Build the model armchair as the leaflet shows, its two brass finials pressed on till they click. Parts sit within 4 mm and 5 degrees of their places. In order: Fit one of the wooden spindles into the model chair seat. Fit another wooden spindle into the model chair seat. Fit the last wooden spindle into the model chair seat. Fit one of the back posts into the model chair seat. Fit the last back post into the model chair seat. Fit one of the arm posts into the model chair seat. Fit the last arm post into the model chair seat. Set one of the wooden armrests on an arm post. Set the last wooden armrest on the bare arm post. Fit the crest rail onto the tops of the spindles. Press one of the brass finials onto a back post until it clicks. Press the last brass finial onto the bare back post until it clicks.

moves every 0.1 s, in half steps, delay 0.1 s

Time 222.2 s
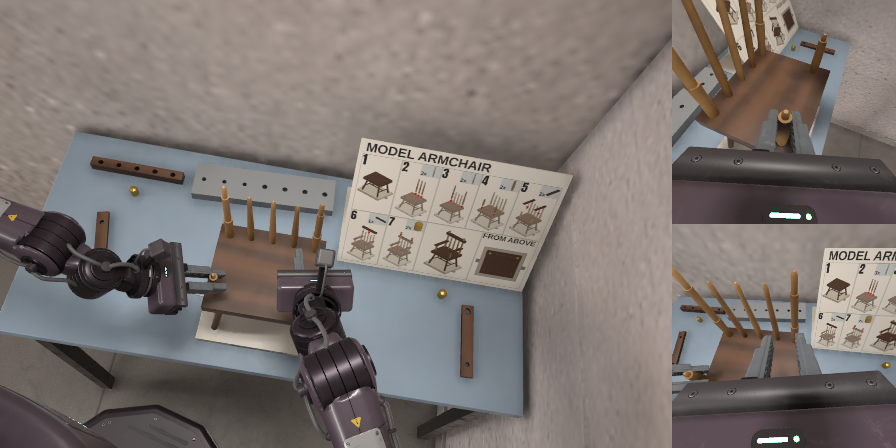C563 R511719340497559581600500504026e542684214 L475743335582555518520501402014e349689354

L498506499
hold
hold
L498502499499500502515
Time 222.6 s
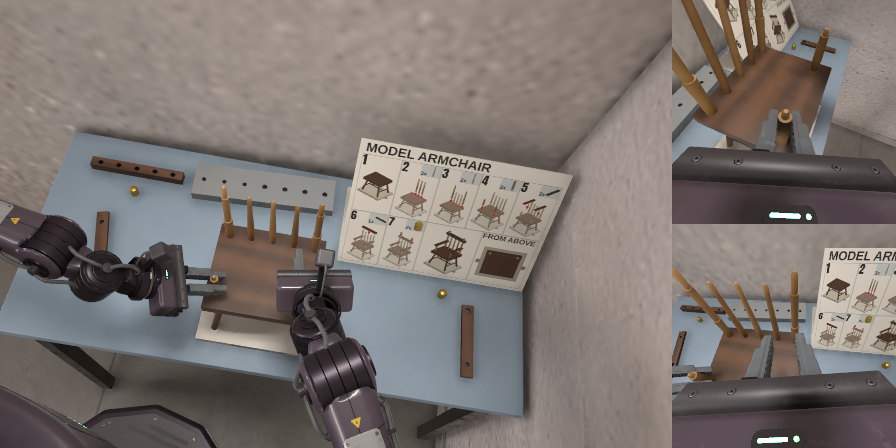C563 R511719339497559581600500504026e542684214 L475745335582554518520501402014e349691354

hold
hold
hold
L497498498
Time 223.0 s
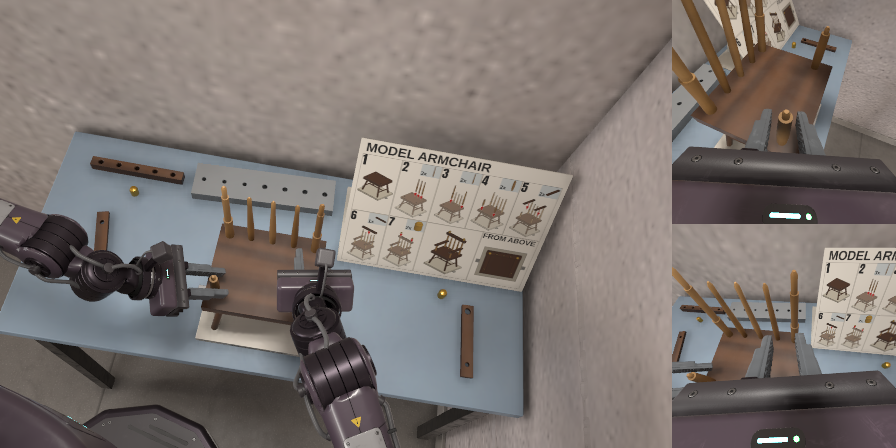C563 R511719340497559581600500504026e542684214 L475745335582555518521501402029e349690354

hold
L484494496
L461486492
L443490502496494500500
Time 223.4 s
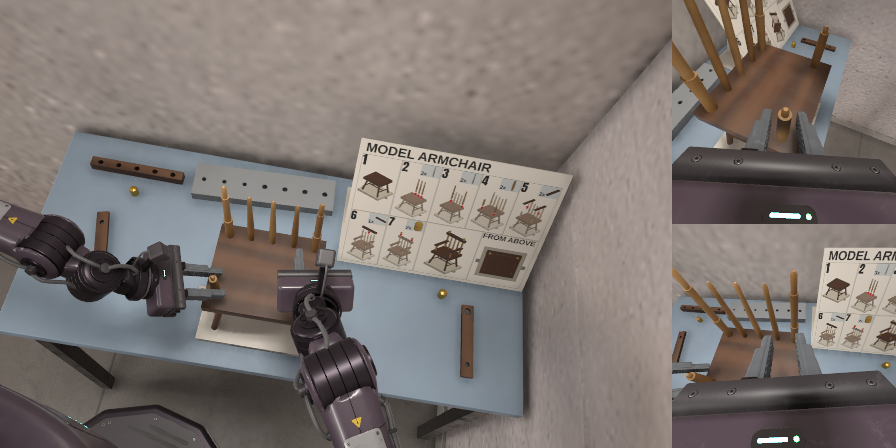C563 R511719340497559581600500504026e542684214 L473745334582555518520501402029e348690354

L440504525489484503500
L447518548484476507500
L459526560482472508500e478492490
L466530564482470508500
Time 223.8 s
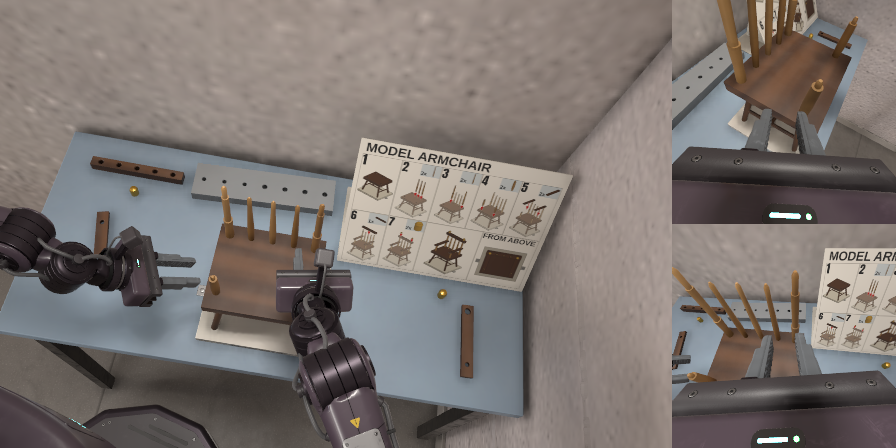C563 R511719340497559581600500504026e542684214 L461746341577560523534493406029e336689350

L464530563482470508500
L462530559480470507500
L460526558480468507500
L460524553481468505500
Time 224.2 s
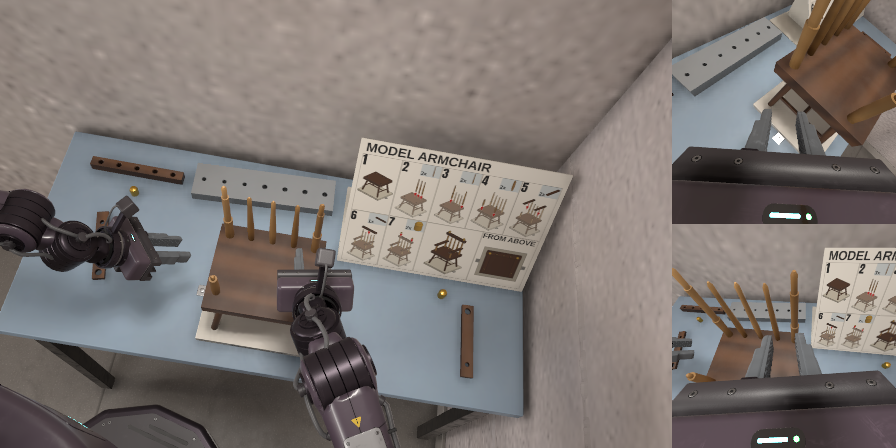C563 R511719340497559581600500504026e542684214 L453753355567568530555482418029e333689348

L461524549482468504500
L459524548482468504520
L458522545482468504500
L459522539482468504500e503494499
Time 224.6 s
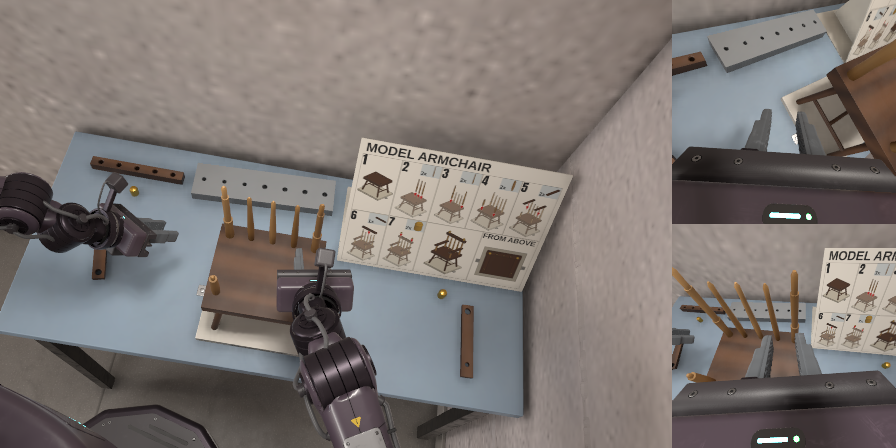C563 R511719340497559581600500504026e542684214 L444759366557574535573473437029e331689347

L461522536480468503500
L461520536480468503500
L462520531481468501500
L464520528481468501500
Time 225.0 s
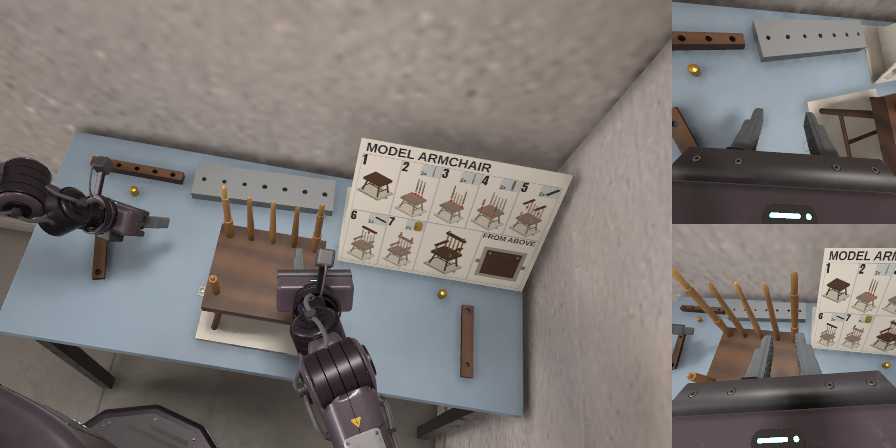C563 R511719340497559581600500504026e542684214 L436764375547581536586467462049e330689347

L463520525481468501500
L464520523481468501500
L463518520483468502500
L465518517483468502500
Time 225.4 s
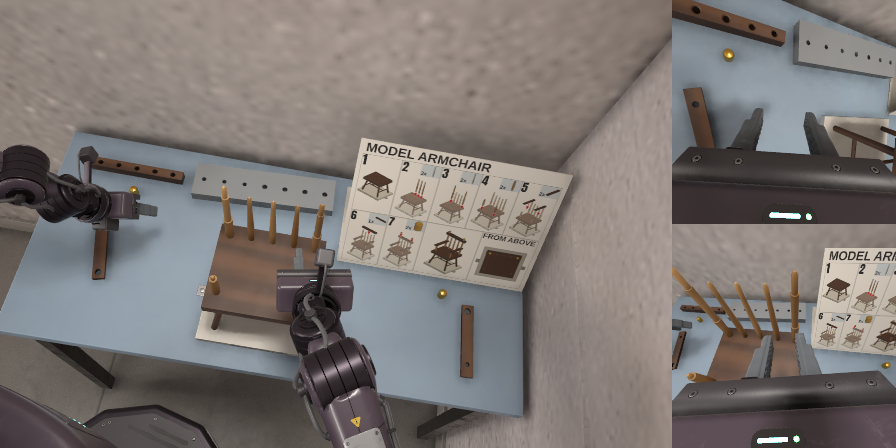C563 R511719340497559581600500504026e542684214 L428769380538586534593464489049e330690347

L467518513481468501500
L470518513481468501500
L471516511482468499500
L470516508484468500500
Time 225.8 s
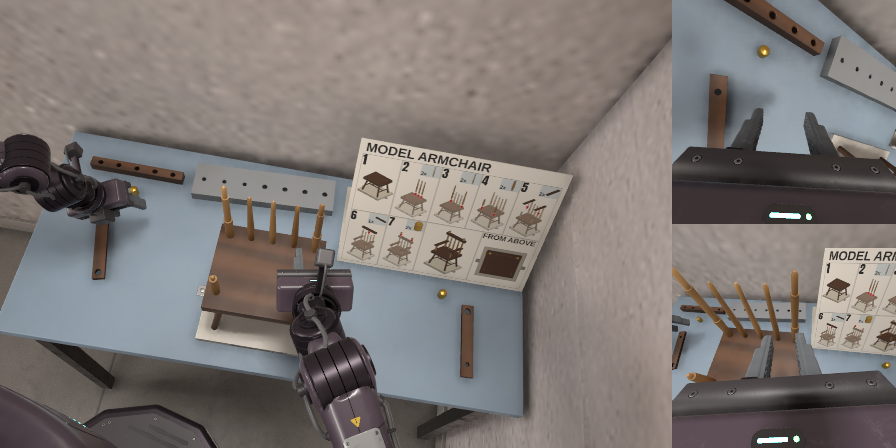C563 R511719340497559581600500504026e542684214 L421773384529591530592465517049e330691347

L469518506483468502500
L472516505483466502500e512498507
L475514504483466502500
L475512504483468502500
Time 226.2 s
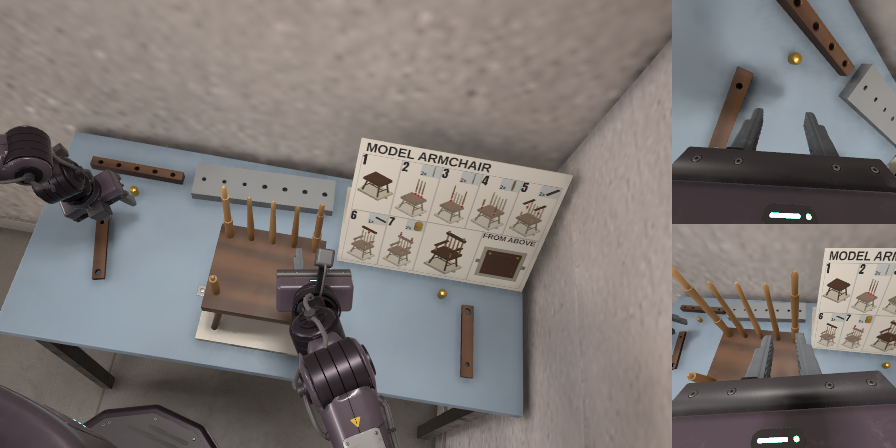C563 R511719340497559581600500504026e542684214 L415777385522595524584469545049e331691347

L474514501484468500500
L475514500484466500500
L478512499485466503500
L485508498487474502500
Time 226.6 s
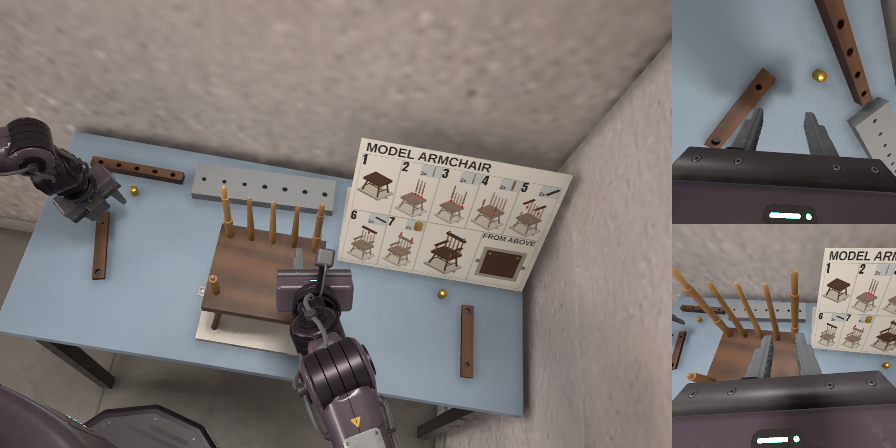C563 R511719340497559581600500504026e542684214 L410780386517597518572476565049e332692348

L492504498
hold
hold
hold
L490504497495486502500
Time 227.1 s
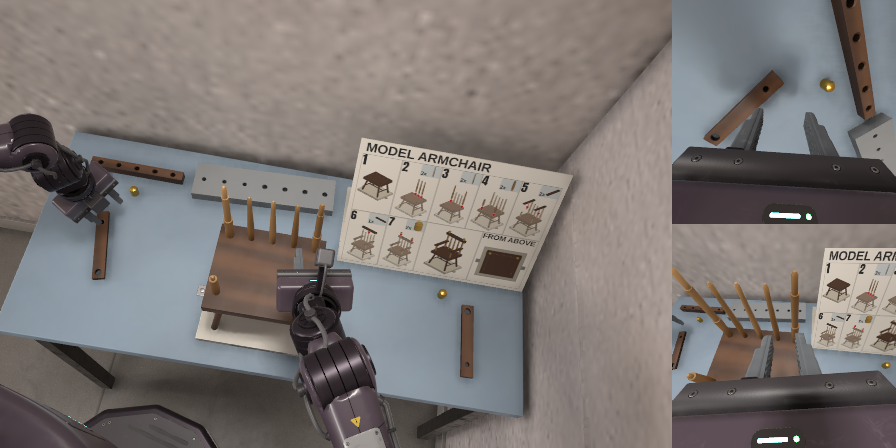C563 R511719340497559581600500504026e542684214 L408781386514598514564480574049e333693348

L483508497486470504500
L481510496484466505500
L482508495485466503500
L483508493486466504500
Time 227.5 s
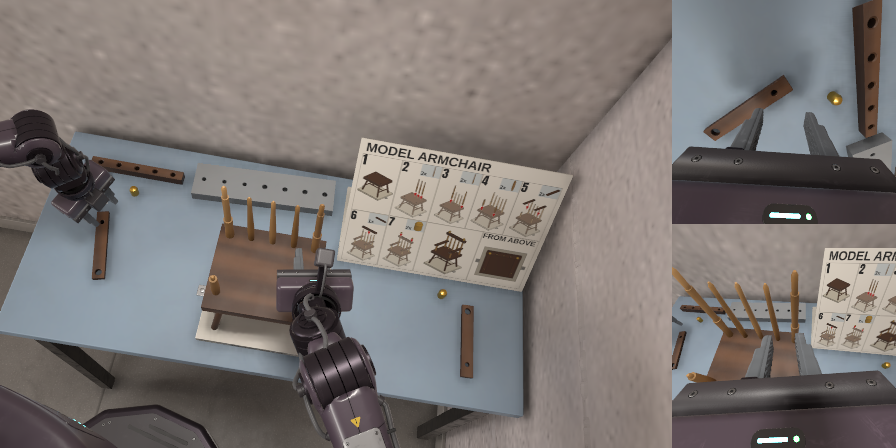C563 R511719340497559581600500504026e542684214 L406783385510599508550488586049e335694349

L483508493485466506500
L484508491485466506500
L486506492488466505500e516490509
L489504491487466506500e518480508
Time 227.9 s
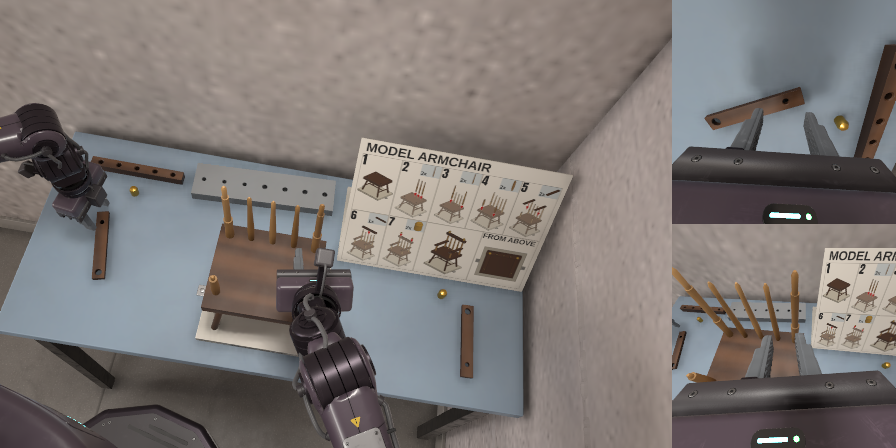C563 R511719340497559581600500504026e542684214 L402785384505600499526500597049e337695350

L489502491487466506500e520478509
L488504489487466506500e524478514
L489504491487466506500e522482510
L491500492487466506500e525478512
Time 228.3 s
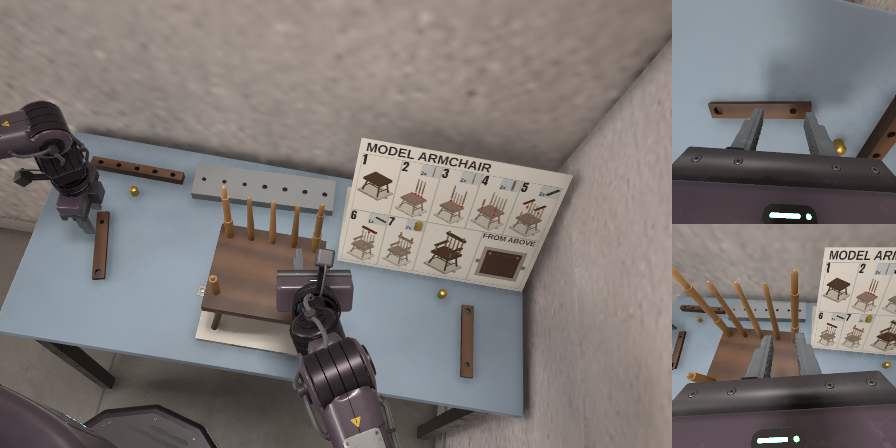C563 R511719340497559581600500504026e542684214 L400786383503600491503509600049e341691352

L492500491488466509500e528482511
L493500489488466509500e525490509
L495500488488466509500e526490508
L494500490488466509500e524494507
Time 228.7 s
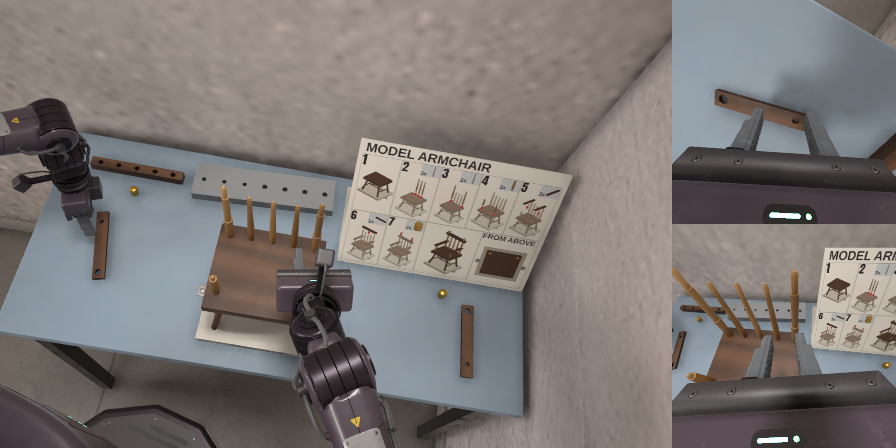C563 R511719340497559581600500504026e542684214 L398786381500598481473519594049e345687353

L496500491488468509500e526498508
L497498489490468510500e523496508
L499496490490466510500e522496506
L499496490490466510500e522496506
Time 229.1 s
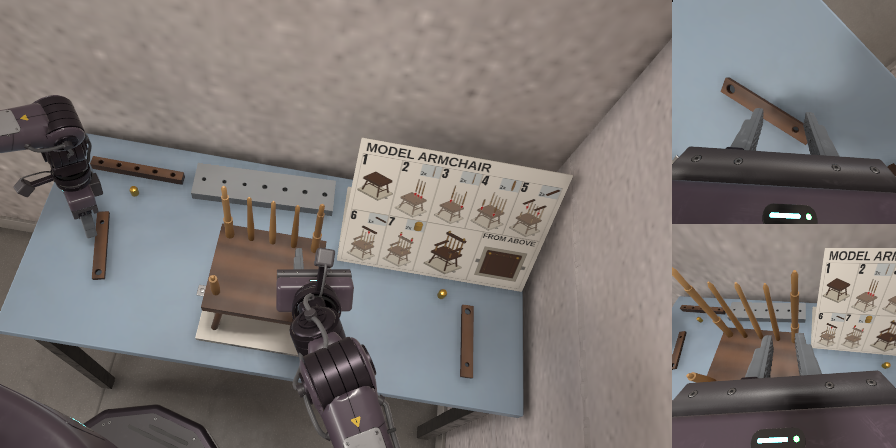C563 R511719340497559581600500504026e542683214 L398786379499596472448524582049e349685354

L500496488489466512500e525498505
L501496489490466513500e524500507
L501494489490468513500e525498505
L503492490489468512500e527498506
